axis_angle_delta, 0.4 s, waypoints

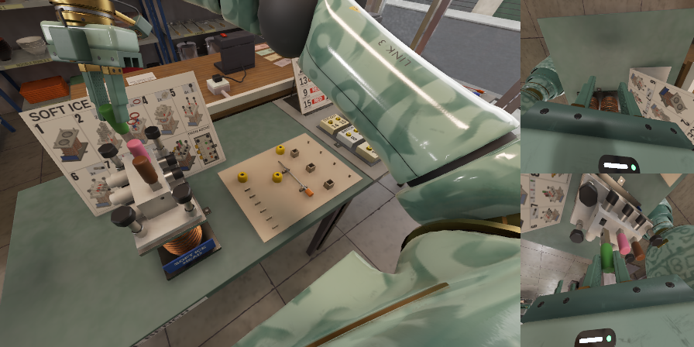R 529 7 329, -26 26 -93, -70 -71 0, 21. L 538 276 271, -1 -1 -100, 96 -27 -1, 41. Base. Camera 149 -42 520, 54 -35 -76, -54 -84 0

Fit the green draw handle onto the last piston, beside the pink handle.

right position: 0.3 -0.3 -0.8; gripper: 0.0
left position: 0.0 0.0 0.0
base: 0.0 0.0 0.0
